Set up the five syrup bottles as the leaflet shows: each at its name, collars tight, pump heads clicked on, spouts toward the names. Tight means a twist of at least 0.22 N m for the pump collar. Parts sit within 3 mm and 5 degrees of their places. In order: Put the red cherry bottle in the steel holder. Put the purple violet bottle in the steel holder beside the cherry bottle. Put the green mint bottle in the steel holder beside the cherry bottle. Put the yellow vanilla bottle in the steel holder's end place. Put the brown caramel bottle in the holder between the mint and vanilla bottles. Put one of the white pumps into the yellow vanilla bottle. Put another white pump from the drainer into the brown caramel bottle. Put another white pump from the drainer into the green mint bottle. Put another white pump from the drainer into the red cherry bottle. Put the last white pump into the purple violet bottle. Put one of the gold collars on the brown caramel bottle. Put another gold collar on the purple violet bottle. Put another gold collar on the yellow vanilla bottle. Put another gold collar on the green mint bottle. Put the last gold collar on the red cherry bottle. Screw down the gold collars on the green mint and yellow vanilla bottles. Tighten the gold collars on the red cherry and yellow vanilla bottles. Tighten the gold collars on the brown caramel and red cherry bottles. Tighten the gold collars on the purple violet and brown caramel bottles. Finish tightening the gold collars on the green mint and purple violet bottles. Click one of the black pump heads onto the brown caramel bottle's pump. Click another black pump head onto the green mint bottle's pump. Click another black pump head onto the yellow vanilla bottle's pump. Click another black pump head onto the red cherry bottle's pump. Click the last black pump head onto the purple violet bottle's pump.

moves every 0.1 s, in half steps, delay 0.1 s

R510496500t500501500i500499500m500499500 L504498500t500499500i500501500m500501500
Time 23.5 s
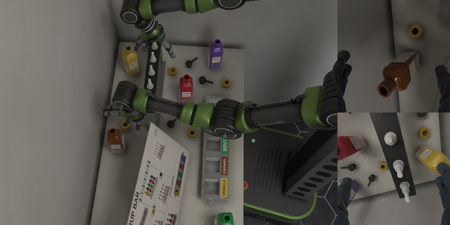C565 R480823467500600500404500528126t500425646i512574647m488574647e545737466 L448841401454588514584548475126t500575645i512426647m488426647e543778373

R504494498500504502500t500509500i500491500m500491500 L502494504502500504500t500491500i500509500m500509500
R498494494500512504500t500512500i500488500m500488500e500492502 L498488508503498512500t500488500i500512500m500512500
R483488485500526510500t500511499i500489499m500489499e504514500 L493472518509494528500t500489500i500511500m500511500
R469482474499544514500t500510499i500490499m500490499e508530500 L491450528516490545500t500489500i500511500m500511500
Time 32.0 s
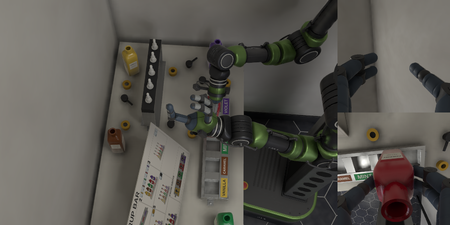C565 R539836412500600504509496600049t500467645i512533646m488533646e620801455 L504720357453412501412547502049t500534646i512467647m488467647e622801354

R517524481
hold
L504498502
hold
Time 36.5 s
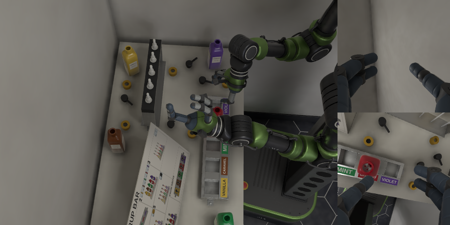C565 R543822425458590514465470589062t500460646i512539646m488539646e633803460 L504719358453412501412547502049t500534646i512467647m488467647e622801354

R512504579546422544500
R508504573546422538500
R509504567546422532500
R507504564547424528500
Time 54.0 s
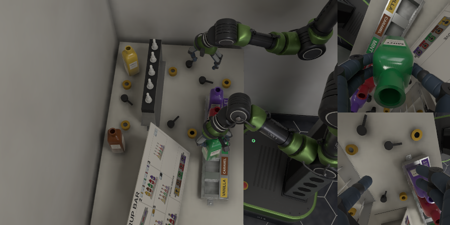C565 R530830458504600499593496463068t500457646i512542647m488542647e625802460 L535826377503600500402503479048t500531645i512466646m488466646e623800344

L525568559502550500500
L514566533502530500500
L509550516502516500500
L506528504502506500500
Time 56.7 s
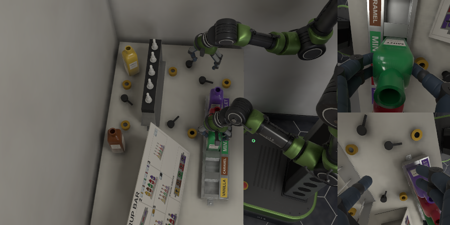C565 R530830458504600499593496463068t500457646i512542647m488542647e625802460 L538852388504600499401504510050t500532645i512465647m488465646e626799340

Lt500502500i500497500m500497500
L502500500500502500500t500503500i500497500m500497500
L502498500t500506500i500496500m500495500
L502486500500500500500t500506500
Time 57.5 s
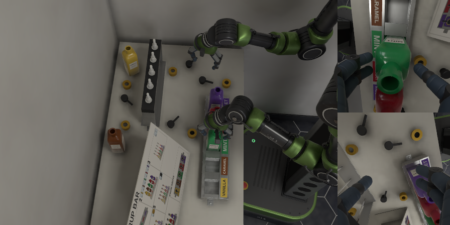C565 R530830458504600499593496463068t500457646i512542647m488542647e625802460 L538844388504600499401504510063t500540645i512460647m488460646e625799341

L506396492524464501500
L509410486538444502500
L507426484548428504500
L501438484556420507500
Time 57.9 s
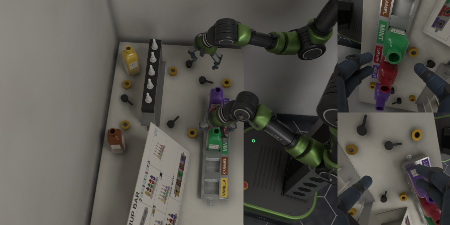C565 R530830458504600499593496463068t500457646i512542647m488542647e625802460 L539829387500598519401504483063t500541646i512460647m488460646e629798341

L493444486560418509500
L481444489563420513500
L470442493565422517500
L460438496569428521500
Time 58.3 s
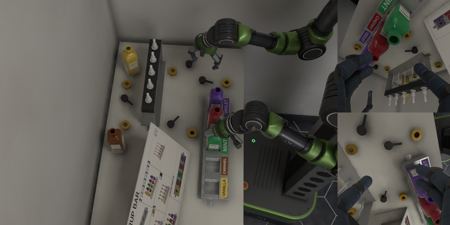C565 R530830458504600499593496463068t500457646i512542647m488542647e625802460 L535819386478585548419512442063t500541646i512460647m488460646e640795342

L454434498573432526500
L450428498577438530500
L448422495581442532500
L446412491582448534500
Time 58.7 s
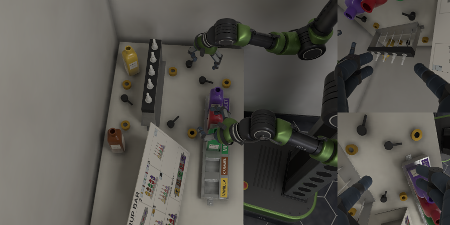C565 R530830458504600499593496463068t500457646i512542647m488542647e625802460 L526807386446554564441531425063t500541646i512460647m488460646e649791344

L445402487582454536500
L445392483580460538500
L445384479576466540500
L449380473572472538500
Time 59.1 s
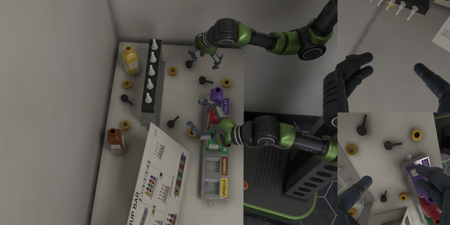C565 R530830458504600499593496463068t500457646i512542647m488542647e625802460 L516788384423509563451554432063t500541646i512460647m488460646e651789347

L453378472568478537500
L457378470564484537500
L460378468560488537500
L466376464558490537500
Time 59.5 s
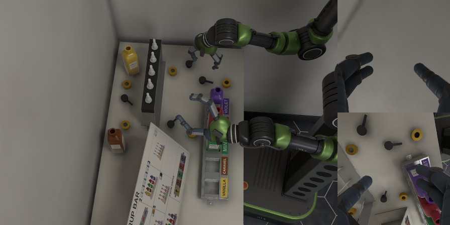C565 R530830458504600499593496463068t500457646i512542647m488542647e625802460 L508767378419470550444566449063t500541646i512460647m488460646e646793350

L470374460558494539500
L478374455560496539500
L486374451560500541500
L495376448562502541500
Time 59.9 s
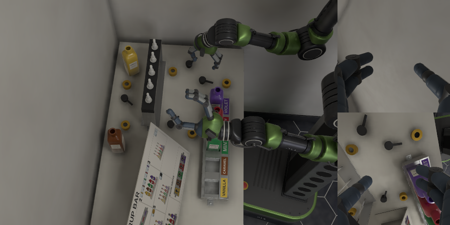C565 R530830458504600499593496463068t500457646i512542647m488542647e625802460 L503745371428438532431566471063t500541646i512460647m488460646e637797352

L501380444560506541500
L507390444556508539500
L511406448550508537500
L512430459539508528500
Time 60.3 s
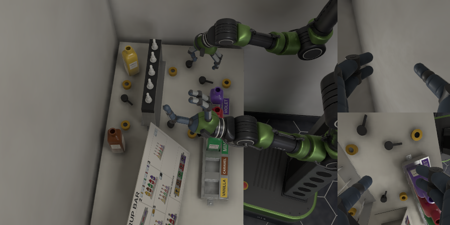C565 R530830458504600499593496463068t500457646i512542647m488542647e625802460 L504726361445417510416554494063t500541646i512460647m488460646e627800354

L509454470525506519500
L507474482513504511500
hold
L504496498
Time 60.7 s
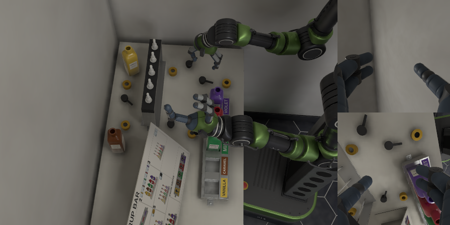C565 R530830458504600499593496463068t500457646i512542647m488542647e625802460 L505720357453412501412547502063t500541646i512460647m488460646e623801354

hold
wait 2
R502494500 L504494500
R502482500e500484500 L504482500e500484500
R502466500e500468500 L504466500e500468500
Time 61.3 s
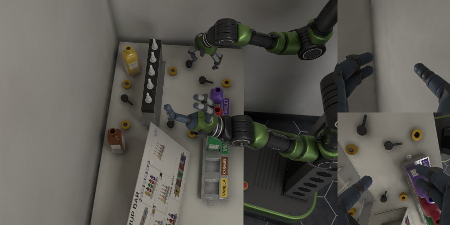C565 R530830458504600499593496463068t500457646i512542647m488542647e625802460 L505719357453412501412547502063t500541646i512460647m488460646e623801354

R502458500e500456500 L504458500e500456500
R502464500e500462500 L504464500e502462500
hold
hold
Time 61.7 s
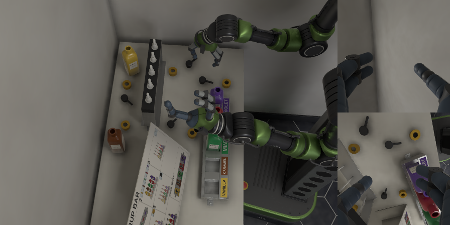C565 R530824458504600499593496463068t500457646i512542647m488542647e625796460 L505713357453412501412547502063t500541646i512460647m488460646e623794354

hold
hold
B501504500
B505513500
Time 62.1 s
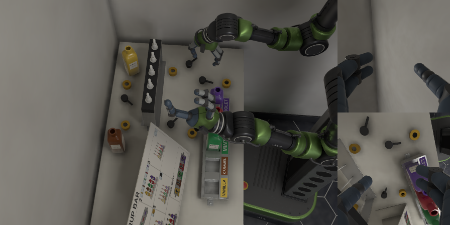C565 R530823458504600499593496463068t500457646i512542647m488542647e625796459 L505713357453412501412547502063t500541646i512460647m488460646e623794354

B510525500
R498500492500500500500 B514536500
B517546499
B521555499
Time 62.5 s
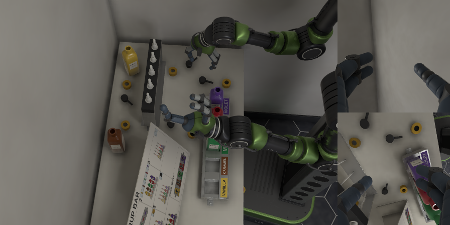C565 R524823449504600499593496463068t500457646i512542647m488542647e616796448 L499713349453412501412547502063t500541646i512460647m488460646e614794343

B523561499
B524564500
B524564500
R504498502 B524562499
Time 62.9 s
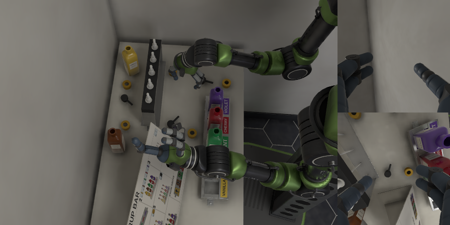C565 R507823427504600499593496463068t500457646i512542647m488542647e600796426 L481713327453412501412547503063t500541646i512460647m488460646e597794321

B522558499
B520551499
B516543500
B512533500
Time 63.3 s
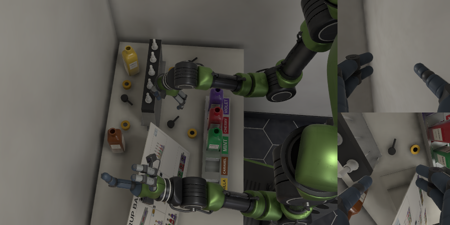C565 R491823408504600499593496463068t500457646i512542647m488542647e586796408 L466713307453412501412547503063t500541646i512460647m488460646e583794303

B508521500
B504509500
hold
hold
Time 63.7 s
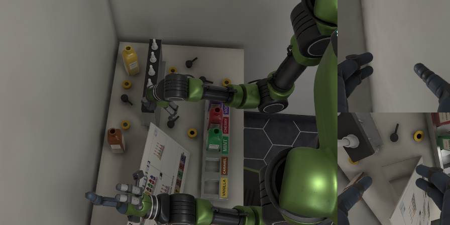C565 R487823401504600499593496463068t500457646i512542647m488542647e582796403 L461713300453412501412547503063t500541646i512460647m488460646e580794298

hold
hold
hold
hold
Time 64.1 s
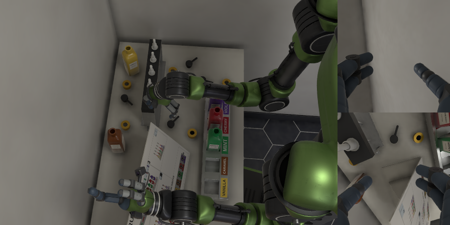C565 R487823403504600499593496463068t500457646i512542647m488542647e582796403 L462713302453412501412547503063t500541646i512460647m488460646e580794298

hold
hold
hold
R500492510500502500500
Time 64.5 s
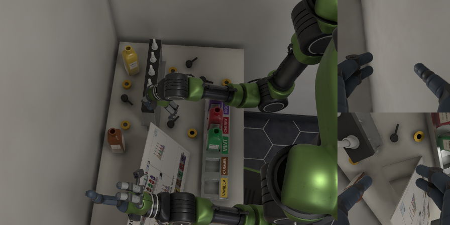C565 R487823402504600499593496463068t500457646i512542647m488542647e582796403 L461713301453412501412547503063t500541646i512460647m488460646e580794298

R493484520500506500500
R480476543498514498500
R469470567498522496500
R458470592496532494500
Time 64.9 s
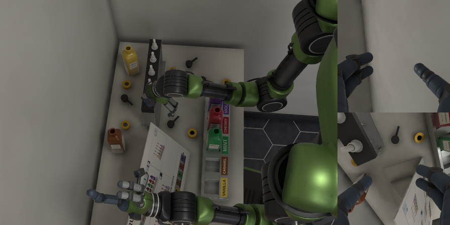C565 R485821406505600498591495459068t500457646i512542647m488542647e578795404 L461713301453412501412547503063t500541646i512460647m488460646e580794298

R453474610494538492500
R448484620492542490500
R448492624492542490500
R448500626494540492500
